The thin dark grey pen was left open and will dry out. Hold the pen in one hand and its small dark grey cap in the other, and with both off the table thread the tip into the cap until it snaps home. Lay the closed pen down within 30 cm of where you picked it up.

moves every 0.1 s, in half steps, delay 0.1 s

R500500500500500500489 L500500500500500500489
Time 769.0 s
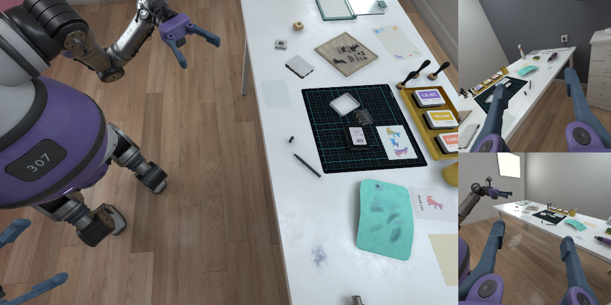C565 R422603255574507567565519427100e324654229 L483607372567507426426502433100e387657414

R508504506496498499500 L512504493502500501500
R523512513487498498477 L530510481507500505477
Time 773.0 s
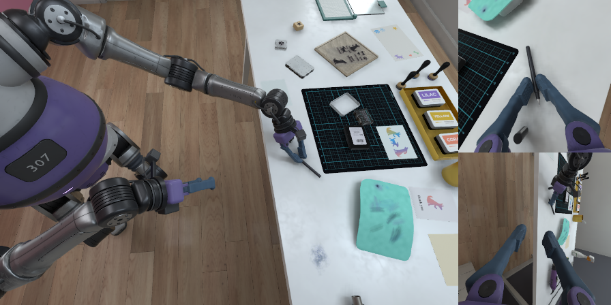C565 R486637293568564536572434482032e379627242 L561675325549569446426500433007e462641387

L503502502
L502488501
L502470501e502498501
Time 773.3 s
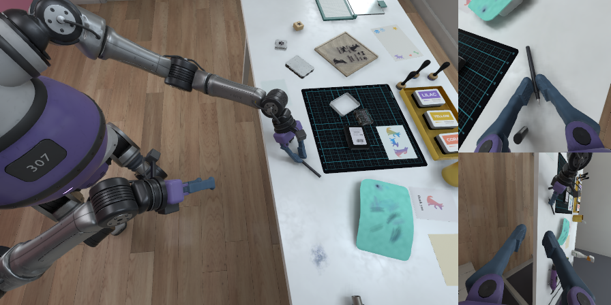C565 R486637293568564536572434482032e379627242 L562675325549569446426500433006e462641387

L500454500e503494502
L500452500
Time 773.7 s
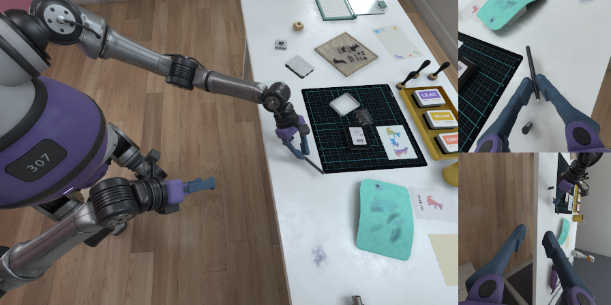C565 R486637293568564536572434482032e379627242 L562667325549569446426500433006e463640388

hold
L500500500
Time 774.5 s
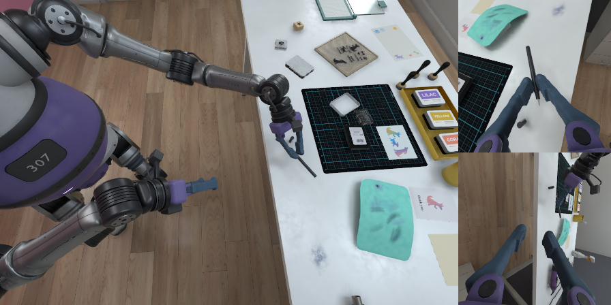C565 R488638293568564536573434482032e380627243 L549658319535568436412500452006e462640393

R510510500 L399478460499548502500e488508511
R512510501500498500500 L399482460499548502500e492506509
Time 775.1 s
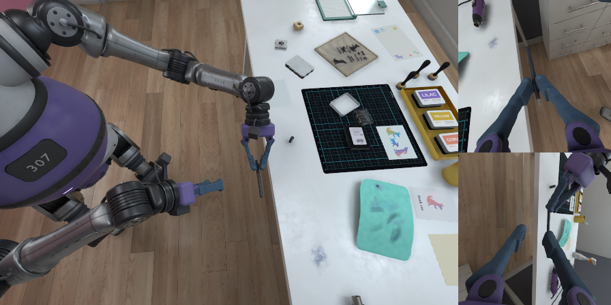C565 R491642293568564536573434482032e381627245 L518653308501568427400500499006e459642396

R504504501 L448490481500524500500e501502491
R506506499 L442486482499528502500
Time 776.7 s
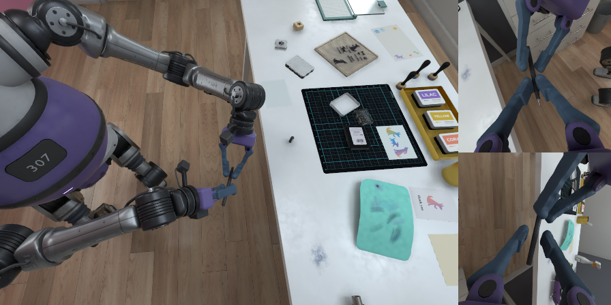C565 R500651293567564537573433483024e386625252 L501649302481568429403500526006e459642394

hold
hold
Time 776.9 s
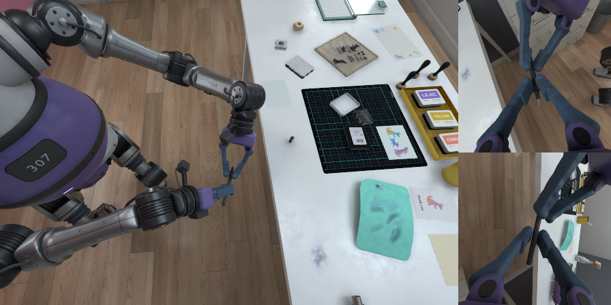C565 R500651293567564537573433483008e386625252 L501649302481568429403500526006e459642394

hold
hold
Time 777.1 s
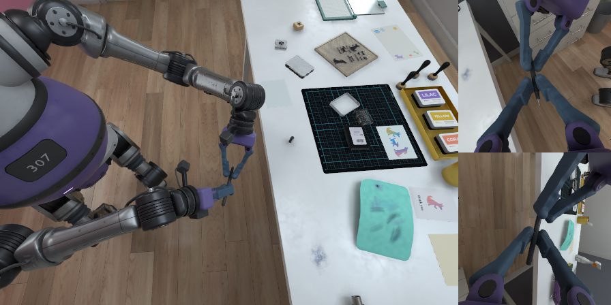C565 R500651293567564537573434483007e386625252 L501649302481568429403500526006e459642394

hold
L500500500502500501516
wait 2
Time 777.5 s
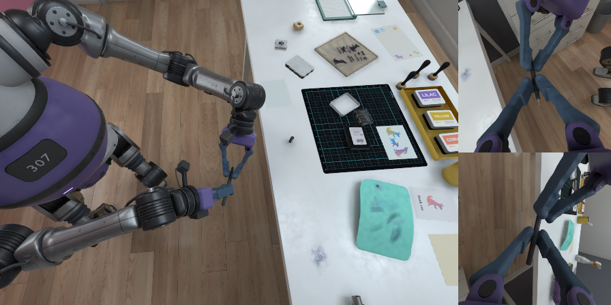C565 R500651293567564537573434482007e386625252 L501649302481568429403499526007e460642394

hold
hold
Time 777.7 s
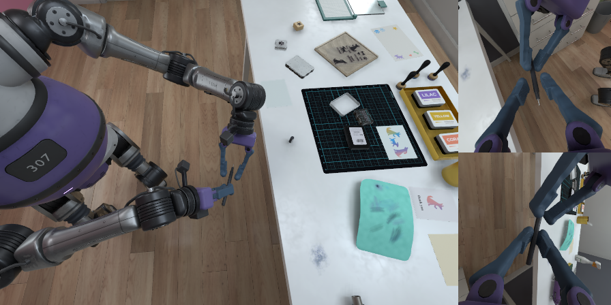C565 R500651293567564537573433483007e386625252 L501649302481568429403499526022e460642394

hold
L504492505
L511476515
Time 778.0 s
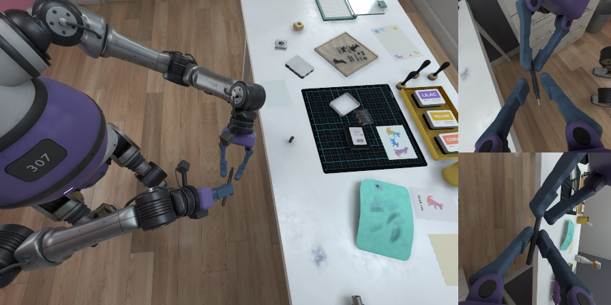C565 R500651293567564537573433483007e386625252 L501649302481568429403499526022e460641394

L531470533497490501510
L553478553497474501500
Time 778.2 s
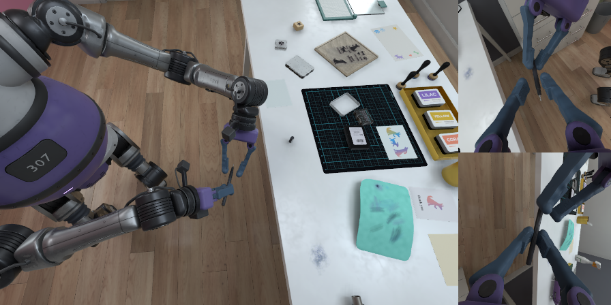C565 R500651293567564537573433483007e386625252 L503646304481568429403499525022e461641394

R496502499503502502500 L570492565498462499500e486496541
R486504495510506510500 L576504566498454499500e480504537
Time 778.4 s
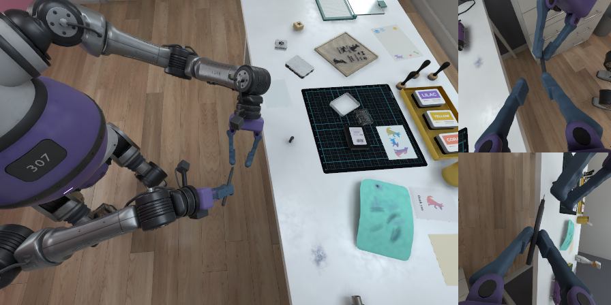C565 R500651293567564537573434482007e386625252 L510644311490567426401499513032e460639398

R473506489522510517500 L577516565498452499500e476506535
R462508484534514525500e480524486 L578522563498450499500e477508530
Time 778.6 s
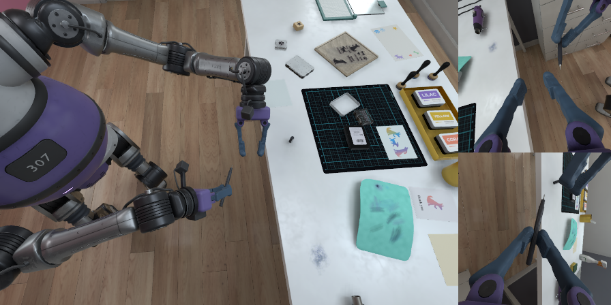C565 R498652293565565539575438477007e385625252 L518645318503566425400500495032e458640402

R456508482537516530500e477528487 L576528562498450499500e477510523
R454510483539518531500 L575532561498452499500e477512516
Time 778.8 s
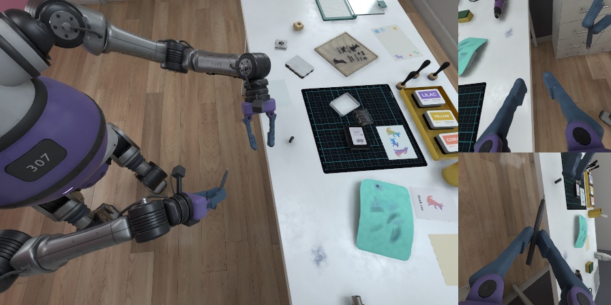C565 R493653291561566544579451464007e383628250 L527647325518566427403500476032e455640406

R454510483539518531500 L575536561498450499500e480514508
R456510482539516531500 L575540561498450499500e482516502
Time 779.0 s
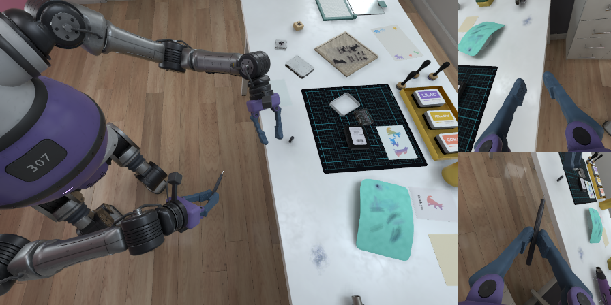C565 R487654288555566551581471450007e378633247 L537652334534565432411500455032e452642408

R464506485532514527500 L563538550499458497500
R475504490522510517500 L541528533501470498500
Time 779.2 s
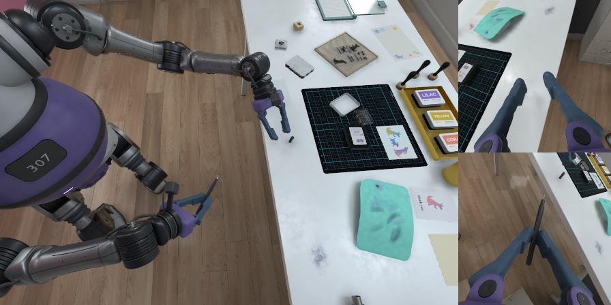C565 R483655287552565556581483444007e377634247 L543656339543565437418500443032e451643408

R476504493519508515500 L532528527500474500500
R471506490525510520500 L537540530498468499500
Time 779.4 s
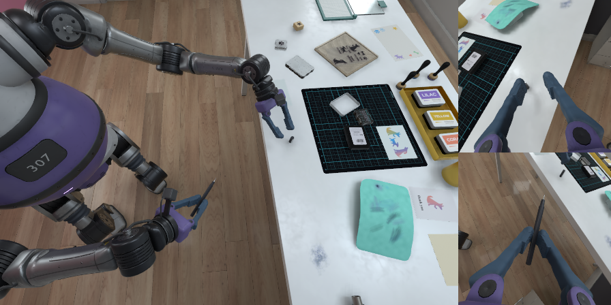C565 R481655286550563559580493440007e375636246 L547658342549565442424500435032e450644407

R476504489522510517500 L532538527499472497500
R489504495510504510500 L515520513
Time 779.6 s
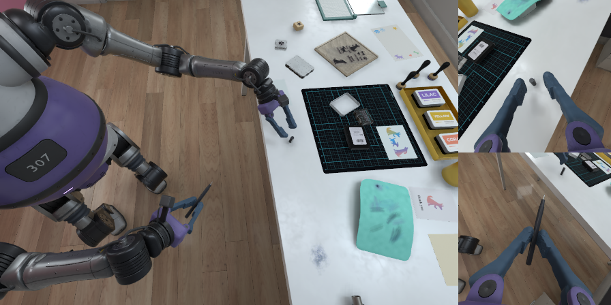C565 R478656285548561563577505437007e373637245 L551663345556564448432500426032e449646406

L502504504500496500500
R500500500500500500500
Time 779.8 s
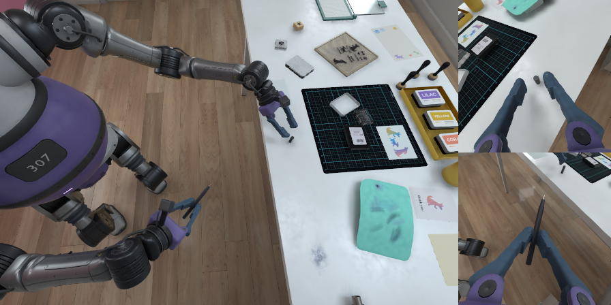C565 R477656284547561564576508436007e372638244 L552664346558564450435500424032e448647406

hold
R500500500 L505510496500500500494
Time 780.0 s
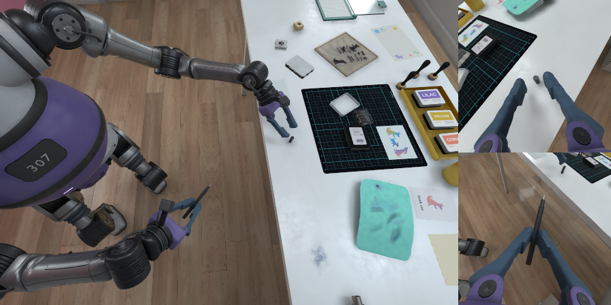C565 R477656284547561564576509436007e372638244 L552664346558564450435500424032e448647406

L511526491
L513536487
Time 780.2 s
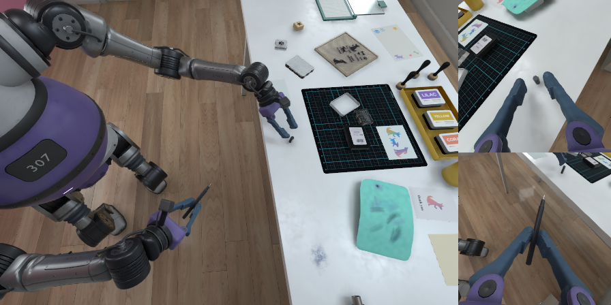C565 R477656284547561564576508436007e372638244 L553667345558564450435500424026e449647404

L511536488
L507526493
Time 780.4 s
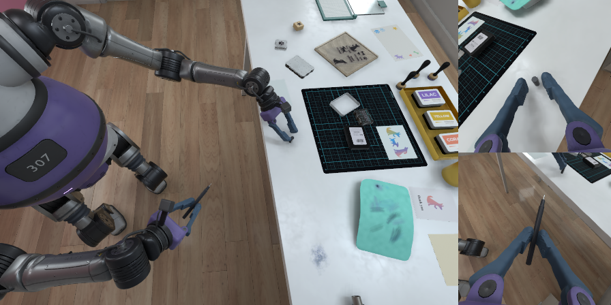C565 R477656284547561564576508436007e372638244 L554670344558564450435500424026e449647403

L502516497
hold
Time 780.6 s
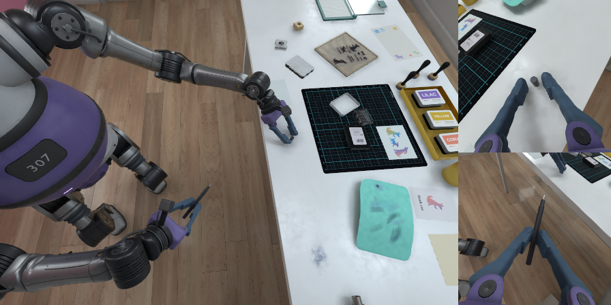C565 R477656284547561564576508436007e372638244 L555673344558564450435500424026e449648402

L501502498
L500502500500500500474
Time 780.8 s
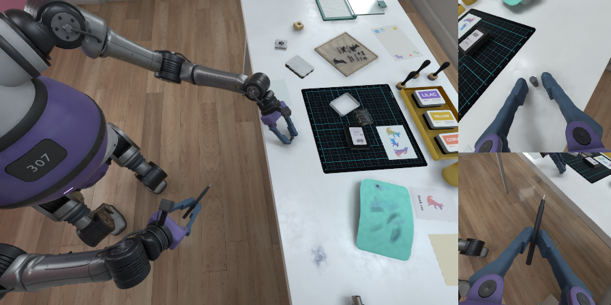C565 R477656284547561564576508436007e372638244 L555673343558564450435500424026e449648401

L500500500
hold
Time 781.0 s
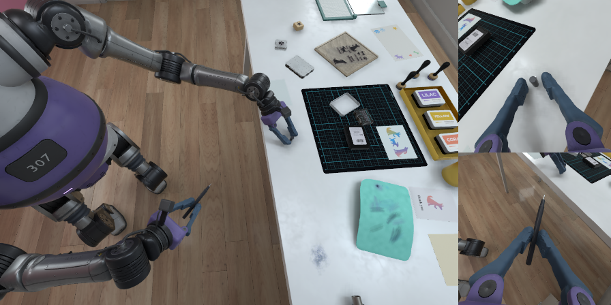C565 R477656284547561564576508436007e372638244 L555673343558564450435500424022e449648402

hold
L500498500
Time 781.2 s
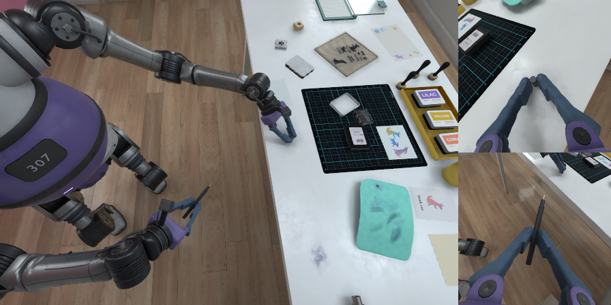C565 R477656284547561564576508436007e372638244 L555673343558564450435500424010e449648402

L500484500e502500497
L500470500e506496499
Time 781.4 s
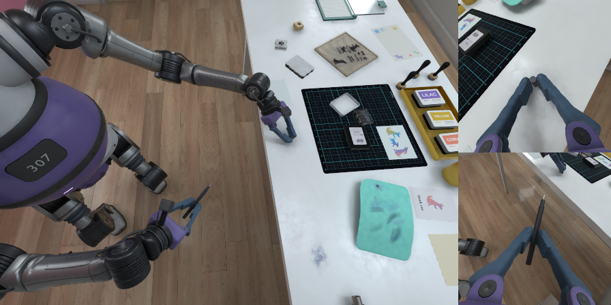C565 R477656284547561564576508436007e372638244 L555673343558564450435500424010e449648402

L500456500e509490504
L500452500e511488505
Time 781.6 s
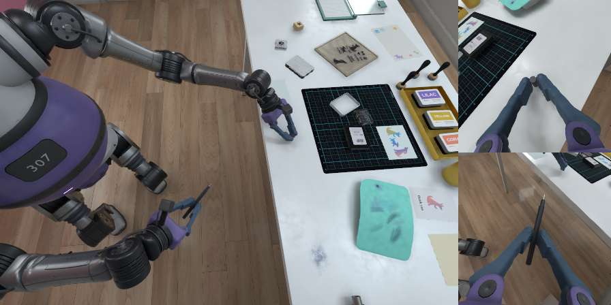C565 R477656284547561564576508436007e372638244 L555667343558564450435500424010e450647402

L500468500
hold
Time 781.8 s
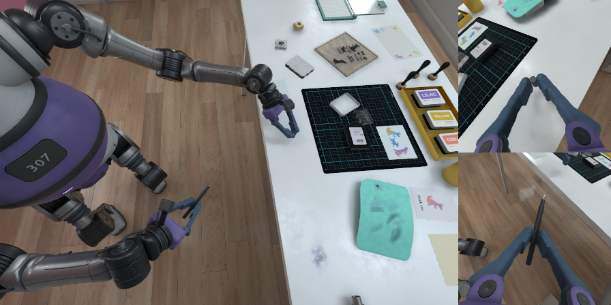C565 R477656284547561564576508436007e372638244 L555663343558564450435500424010e451646402

hold
hold
L486484493494496508500
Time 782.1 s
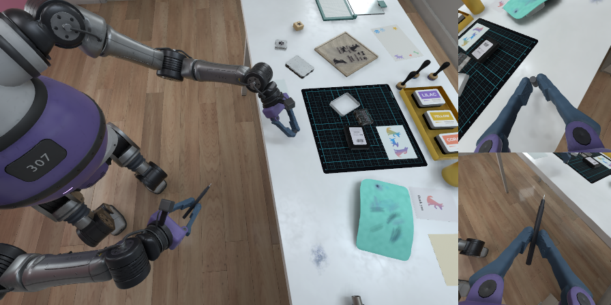C565 R477656284547561564576508436007e372638244 L555663343558564450435500424010e451646402

L469468481488490518500
L443462466479482527500
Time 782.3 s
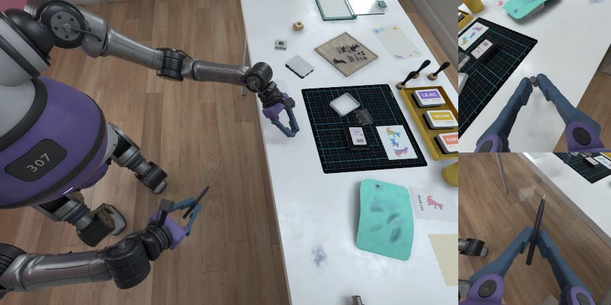C565 R477656284547561564576508436007e372638244 L554662343557564449436497423010e451646402

L422462451474478535500
R499500502500502500500 L412468445471476539500e475532469
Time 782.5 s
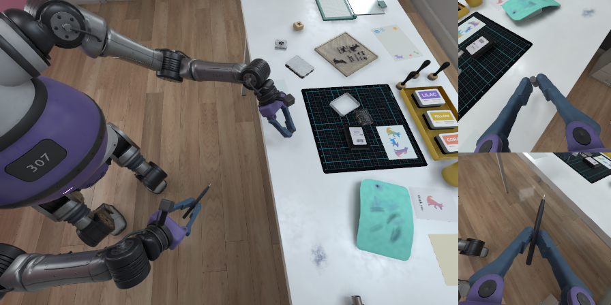C565 R477656284547561564576508436007e372638244 L548658339554566448442485420010e450647401

L409472442469476539500e469536460
R498502499 L407476441469476539500e466536457
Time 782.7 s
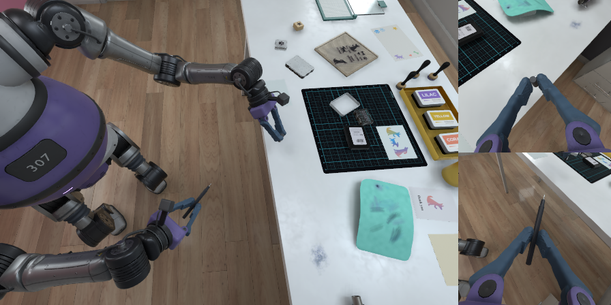C565 R477656285547561564576508435007e372638244 L536653332549568445456464418010e445653396

R498502499503500499500 L407478441469476539500e466534455
L405482440470478540500e461534451
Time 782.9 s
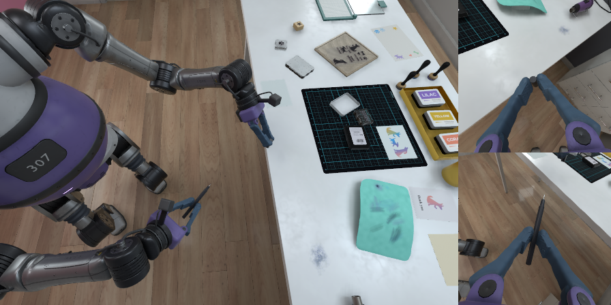C565 R477656284547561564576508435007e372639244 L526650325545567441470449419010e441657391

R500500500500502500500 L406484438470478540500e455532445
R499500502500502500500 L408486437469476539500e449530441
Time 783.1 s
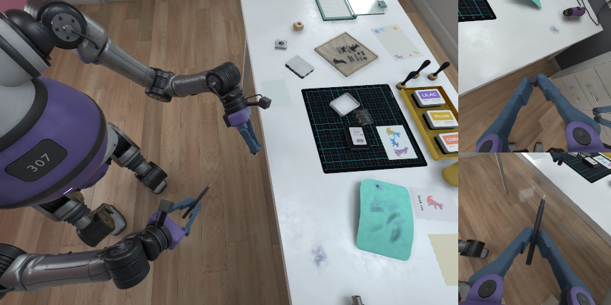C565 R476656284548560564576509435007e372639244 L518649320541567438482439423010e439658388

L412488440471478536500e446528441
L436492456479484527500
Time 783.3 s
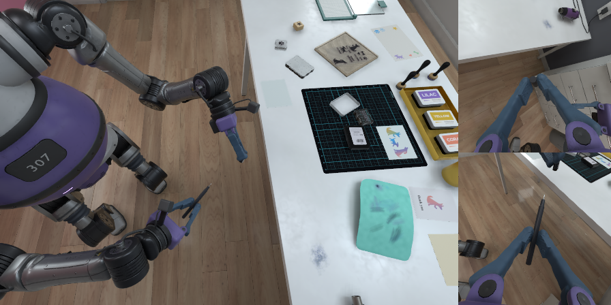C565 R476656284548560564575509435007e371639244 L508647314538565434498429430010e433662382

L460496470486490520500
L458500466484488520500
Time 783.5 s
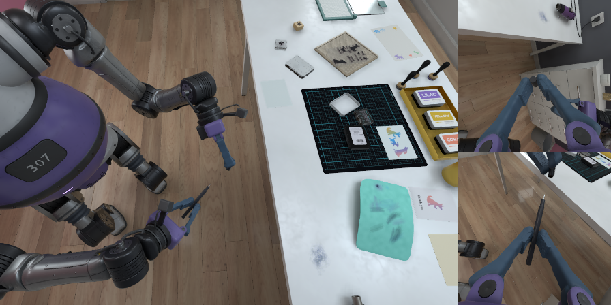C565 R476656284548560564575509435007e371639244 L499646308535563430513423437010e427665375

L449502458481486524500
R500500500 L464502471487490515500
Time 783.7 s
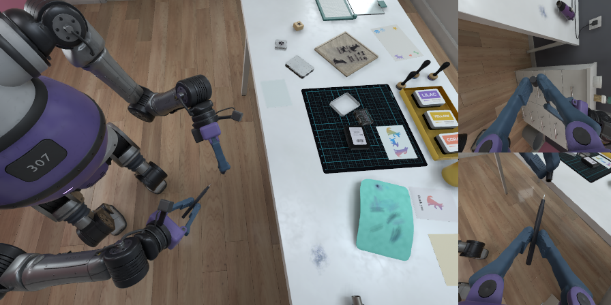C565 R476656285548560564575509435007e371639244 L495646305534561429520421442010e425665373

L488500489
hold
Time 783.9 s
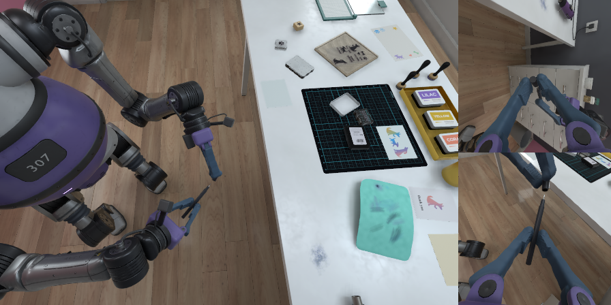C565 R476656284548560564575509435007e371639244 L491646301533560427527420447010e420666370

hold
R507498507
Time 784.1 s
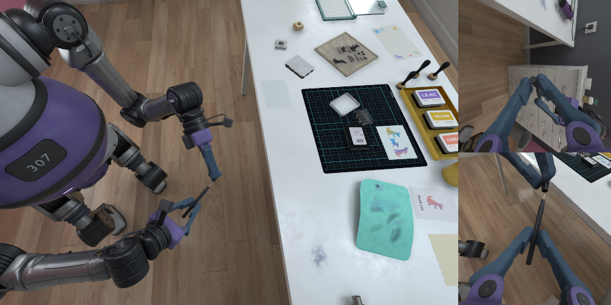C565 R476656285548560564575509435007e371639244 L491646301533559426528420447010e420667370

R514498515503500499500
R516496516
